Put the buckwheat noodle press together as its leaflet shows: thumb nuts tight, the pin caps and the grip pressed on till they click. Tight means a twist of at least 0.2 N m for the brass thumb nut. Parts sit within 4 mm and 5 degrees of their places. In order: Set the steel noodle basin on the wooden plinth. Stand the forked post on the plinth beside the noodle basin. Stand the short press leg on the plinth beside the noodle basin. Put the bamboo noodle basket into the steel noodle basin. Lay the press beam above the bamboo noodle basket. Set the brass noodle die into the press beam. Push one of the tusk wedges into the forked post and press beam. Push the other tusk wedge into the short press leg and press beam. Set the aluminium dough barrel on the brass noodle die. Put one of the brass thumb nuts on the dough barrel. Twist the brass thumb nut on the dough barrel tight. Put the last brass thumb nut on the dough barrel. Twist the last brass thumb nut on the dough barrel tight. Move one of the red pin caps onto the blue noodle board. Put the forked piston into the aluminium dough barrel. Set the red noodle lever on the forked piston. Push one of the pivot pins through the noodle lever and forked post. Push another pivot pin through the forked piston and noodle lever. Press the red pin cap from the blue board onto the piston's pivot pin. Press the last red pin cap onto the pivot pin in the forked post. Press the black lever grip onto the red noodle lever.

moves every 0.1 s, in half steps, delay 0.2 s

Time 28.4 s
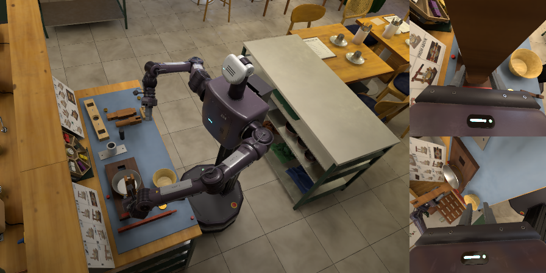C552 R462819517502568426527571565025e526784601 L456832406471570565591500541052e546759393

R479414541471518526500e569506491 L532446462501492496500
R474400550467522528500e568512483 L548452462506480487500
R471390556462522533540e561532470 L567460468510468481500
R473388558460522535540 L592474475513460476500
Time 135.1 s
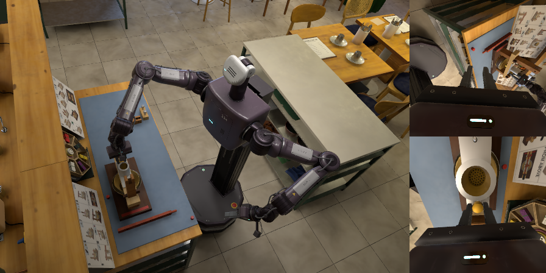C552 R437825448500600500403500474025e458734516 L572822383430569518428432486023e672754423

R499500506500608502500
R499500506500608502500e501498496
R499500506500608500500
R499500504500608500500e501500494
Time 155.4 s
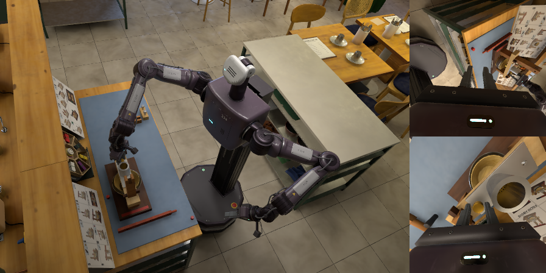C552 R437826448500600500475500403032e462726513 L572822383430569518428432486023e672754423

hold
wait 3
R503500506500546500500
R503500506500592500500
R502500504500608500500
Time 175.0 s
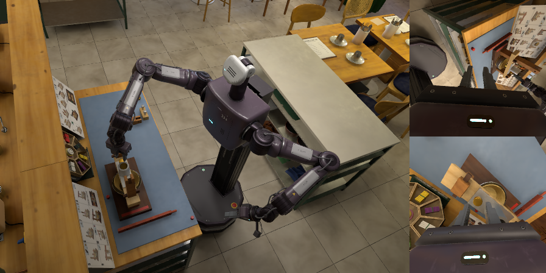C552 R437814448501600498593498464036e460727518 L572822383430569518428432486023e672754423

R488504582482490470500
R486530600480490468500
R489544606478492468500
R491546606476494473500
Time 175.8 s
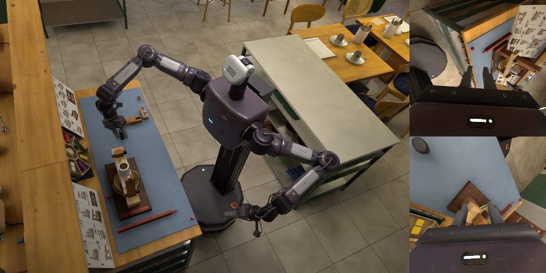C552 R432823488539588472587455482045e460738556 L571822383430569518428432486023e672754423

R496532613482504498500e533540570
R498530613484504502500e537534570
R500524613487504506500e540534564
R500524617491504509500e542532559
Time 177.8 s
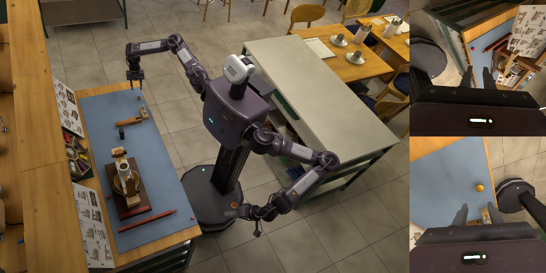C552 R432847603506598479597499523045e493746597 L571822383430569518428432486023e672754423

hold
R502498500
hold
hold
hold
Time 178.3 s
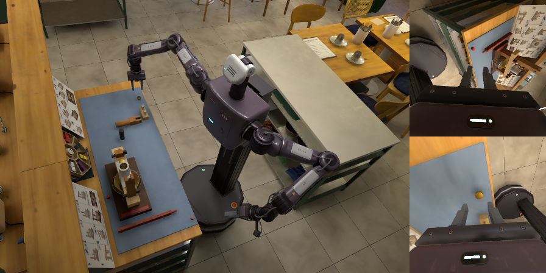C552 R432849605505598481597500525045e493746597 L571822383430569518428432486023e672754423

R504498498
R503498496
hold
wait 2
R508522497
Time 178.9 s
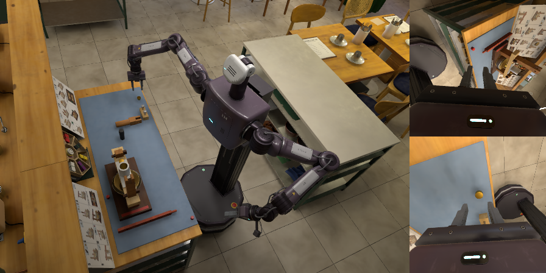C552 R433849604505598481597500525045e493746597 L571822383430569518428432486023e672754423

R511546495
R509560493
R507562491
R505552491
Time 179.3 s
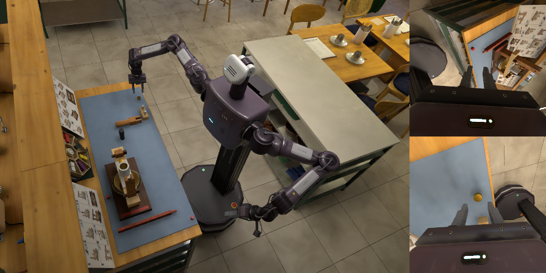C552 R434858603505598481597500525045e491748597 L571822383430569518428432486023e672754423

R503536496
R504518500
hold
hold
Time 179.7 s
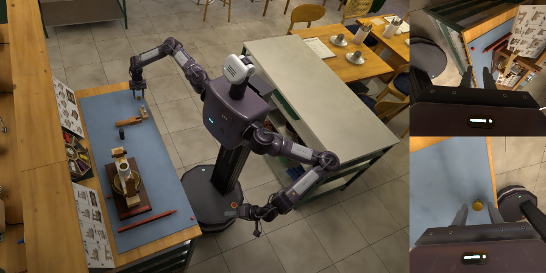C552 R434867602505598481597500525045e488750595 L571822383430570518428432486023e672754423

R502496500500500500460
R502498500500500500460
R502498500500500502460
R502498500
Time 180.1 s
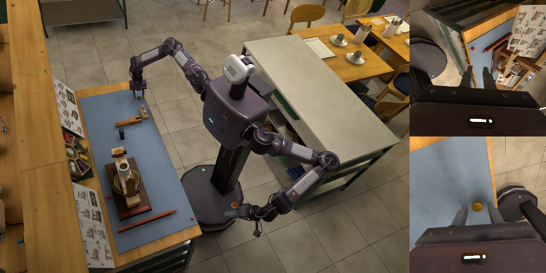C552 R435867602505598481597500525045e488750595 L571822383430569518428432486023e672754423

hold
R502498500500500500466
hold
hold
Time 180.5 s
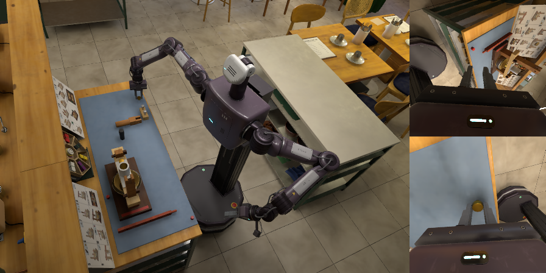C552 R435867602505598481597500525024e488750595 L571822383430569518428432486023e672754423

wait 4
R502476498
R501452494500498498500
R499444478496494497500
R494448454489492495500
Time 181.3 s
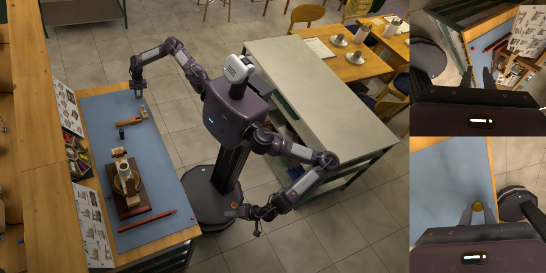C552 R434862601505598481597500526024e490748596 L571822383430570518428432486023e672754423

R489450427485488494500
R485452407485486494500
R481454394485484494500e481516490
R480456386485482494500
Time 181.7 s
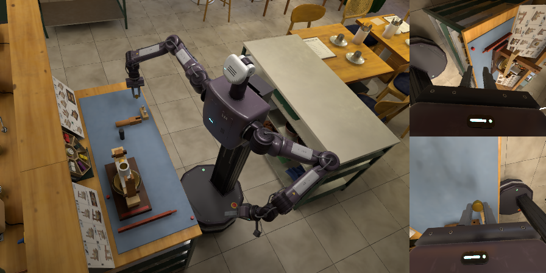C552 R432851587511596473594499534024e490748596 L571822383430569518428432486023e672754423

R482458383485480494500
R484462385487480494500
R484462385489480495500
R487464391489480495500
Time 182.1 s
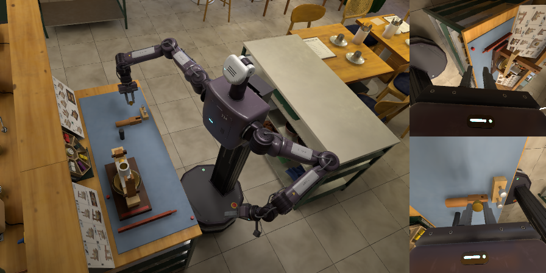C552 R427842561520592465588499548024e483752591 L571822383430570518428432486023e672755423

R493476424494486497500
R497486462498494498500
R500490480498498500500e491498491
R500490482498496500500e491498491
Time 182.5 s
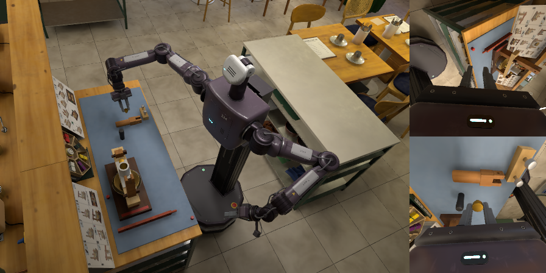C552 R425837544526590464582499557024e476755585 L571822383430569518428432486023e672755423

R498492482498496500500e491496489
R498490480498496500500
R500492480500496500500
R500492480500496500500
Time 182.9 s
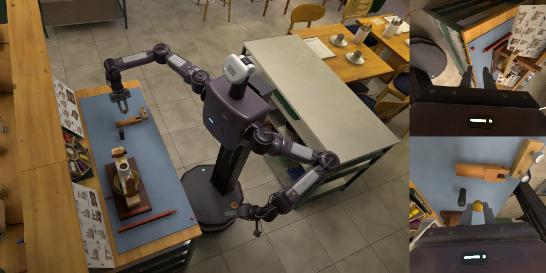C552 R424835540527589463581500559024e474754583 L571822383430569518428432486023e672754423

R500492482498496500500
R500492482498496500500
R499490478498496500500
R495480446498490500500
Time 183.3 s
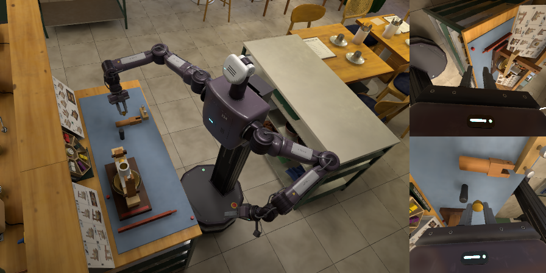C552 R423834535528589464579500562024e472753581 L571822383430569518428432486023e672754423

R493468408498484500500
R492458388498480500500e455460431 Le500500500
R496456386498478500500e459448427
R498452389500478504500e467450426
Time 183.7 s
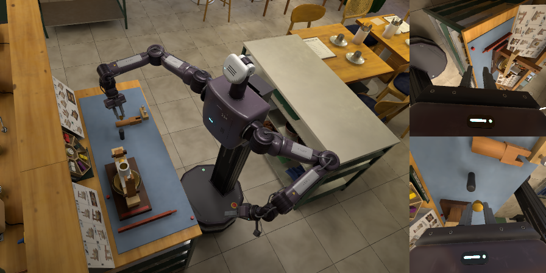C552 R422828518533588465571501570024e465749571 L571822383430570518428432486023e672754423

R503454393503480506500e470460419
R507454392503480506500e475462414
R511456392503480506500e483458411
R517456391503480508500e489462415
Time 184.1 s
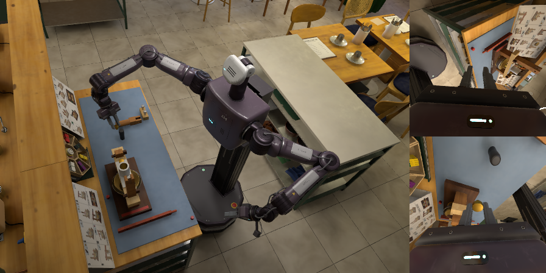C552 R422818493535590472559502581024e458739553 L571822383430569518428432486023e672754423

R523456392505482509500e495464414
R531460393505482511500e503460413
R538466397505482511500e509464412
R546472400508484513500
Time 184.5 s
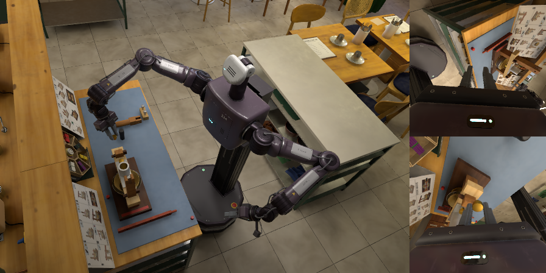C552 R426809468532593481546502589024e458730534 L571822383430569518428432486023e672753423

R550478403508486515500
R550486415508488513500
R546490430505490511500
R536494449503492510500
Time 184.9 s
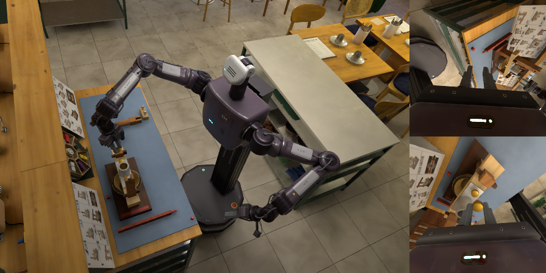C552 R437804447524597490536500593024e461725517 L572822383430569518428432486023e672754423

R528496466503494506500
R514498484
R506500497500500502500
hold
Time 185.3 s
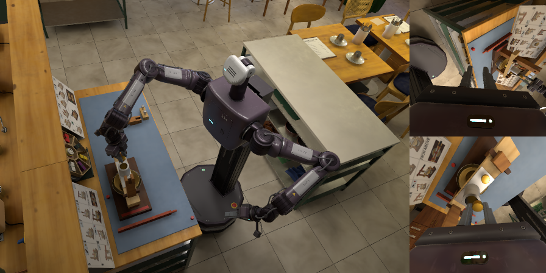C552 R443804438519598494532500595024e464724509 L572822383430569518428432486023e672754423

R500498504
hold
hold
R500498504
R499498506
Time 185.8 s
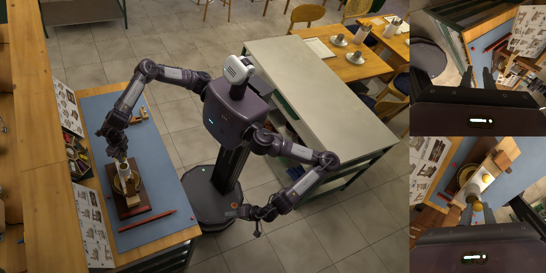C552 R443804438518598494532500595024e464724509 L572822383430569518428432486023e672754423

hold
hold
hold
hold
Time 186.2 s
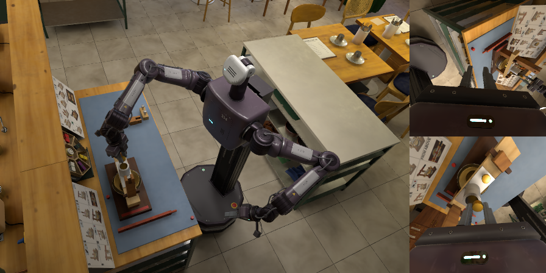C552 R443804438518598494532500595024e463724509 L572822383430569518428432486023e672754423

B502507500
B505519500
B508531500
B510538501
B509537501
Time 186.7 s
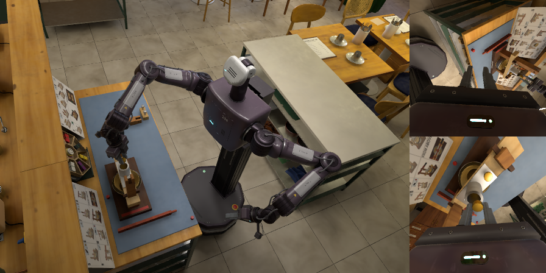C552 R445804432519598493532500595024e467724502 L574822377431570518428432486023e676754416

R504498501 B507527501
B503513500
hold
R492500519498500498500
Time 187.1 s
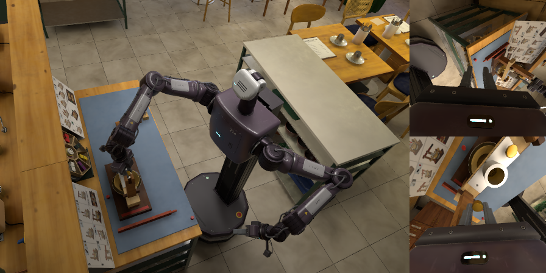C552 R452804417518598495531499595024e472724491 L581823363430569519429432485023e681754405

R499498506
hold
hold
hold
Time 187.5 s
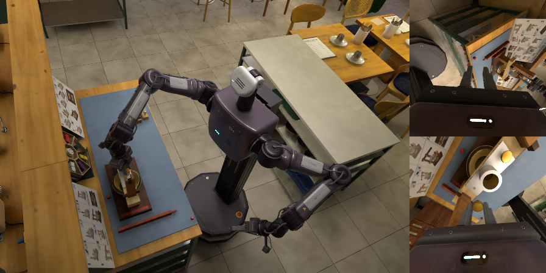C552 R451804421519598494531500595024e472724492 L580822366430570518428432486023e681754405

hold
hold
hold
R488516503
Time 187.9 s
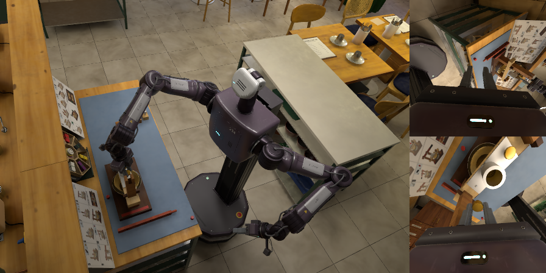C552 R451804420519598494531500595024e472724491 L580822365430569518428432486023e681754405

R482534500e500514484
R494558499
R508572497
R510562501
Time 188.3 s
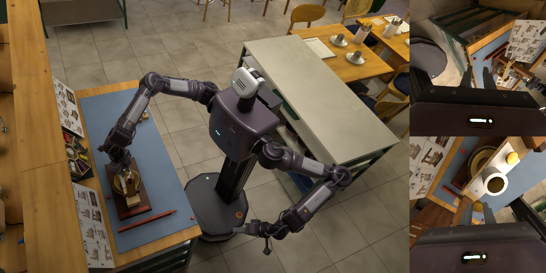C552 R449811420519598494531499595024e471727490 L580822365430569518428432486023e681754405

R504540503
R502518502
hold
hold
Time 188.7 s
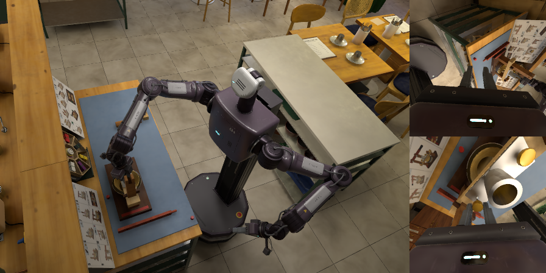C552 R450822419519598494531500595024e469732489 L580822365430569518428432486023e681754405

hold
R499504504
R499510504
R499512504
R500512504
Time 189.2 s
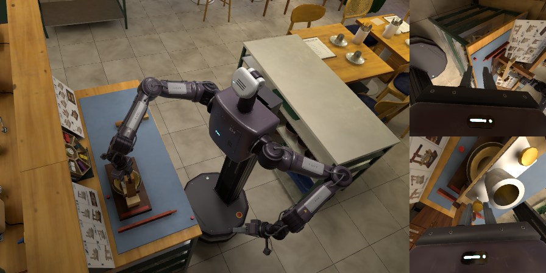C552 R450822419519598494531500595024e469733489 L580822365430569518428432486023e681754405

hold
hold
R500500502498546500500
R500500502498594500500
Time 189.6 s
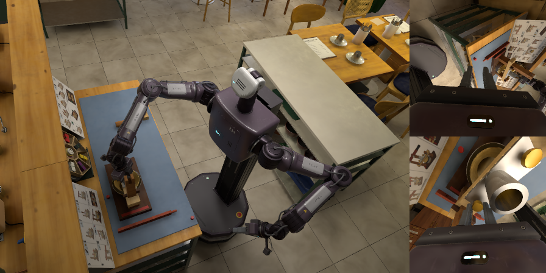C552 R450824419519598494531500595024e469734489 L580822365430569518428432486023e681754405

R498500502498608498500e481524555
R498500502500606498500
R498500502500606500500
R499500504500608500500
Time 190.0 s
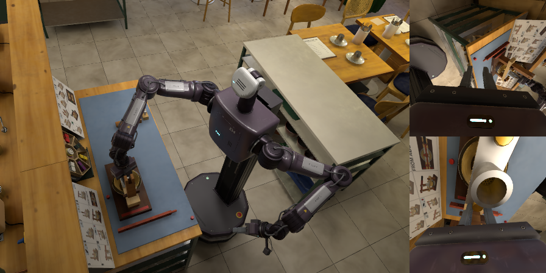C552 R450824419511598483583500556024e465739501 L580822365430569518428432486023e681754405

R499500504500608498500e497512508
R499500504500600498510
R499500504500566500508
R500500504500522500500
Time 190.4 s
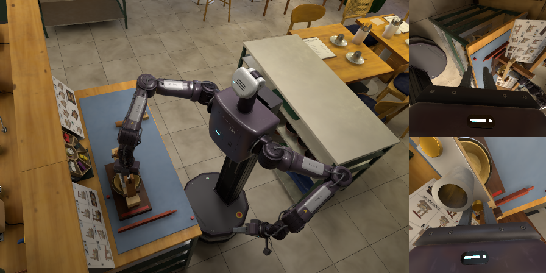C552 R449824419495598481597500478024e464742504 L580822365430569518428432486023e681754405

R500500504500470498500
R500500504500430498500
R500498502498414500500
R504498501498412500500e504484485
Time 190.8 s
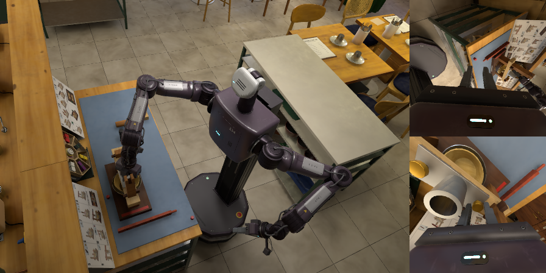C552 R449825419495598481597500476032e464743504 L580822365430569518428432486023e681754405

R504498501500414500500
R502498502500414502500
R502500504500412502500
R502498504500412500500
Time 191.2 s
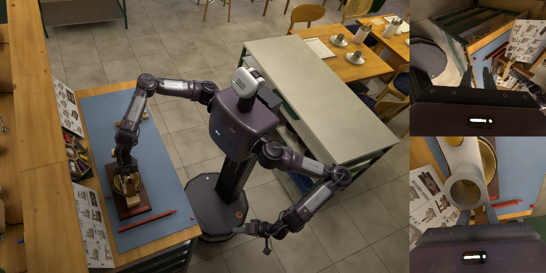C552 R450825419508598482591500541032e465739501 L580822365430569518428432486023e681754405

R500498504500412500500e519476445
R500498504500418500484
R500498502498448500500
R502500504498484500500
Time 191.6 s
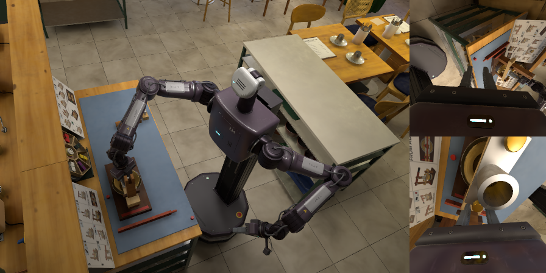C552 R450825419518598491545500589032e468734491 L580822365430569518428432486023e681754405

R500498504500532500500
R499498504500570500500
R500500502500584500500
R498500502500588500500
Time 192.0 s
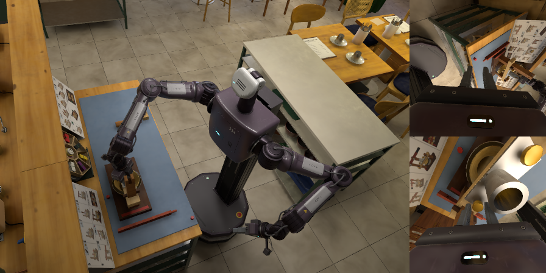C552 R450825419517598490548500588025e467736494 L580822365430569518428432486023e681754405

R498500502500588500500e490516533
R499500504500586500500
R499500504500588500500
R499500504500588498500
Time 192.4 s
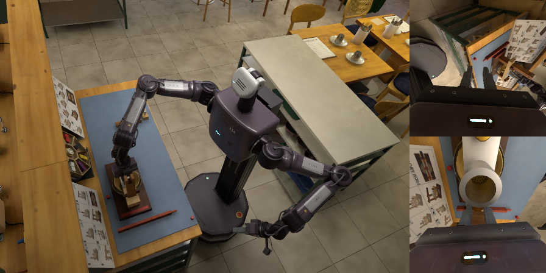C552 R450825419507598482592500539024e464740503 L580822365430569518428432486023e681754405

R499500504500586498500e498510502
R499500504500582500510
R500500504500554500507
R500500504500516498500
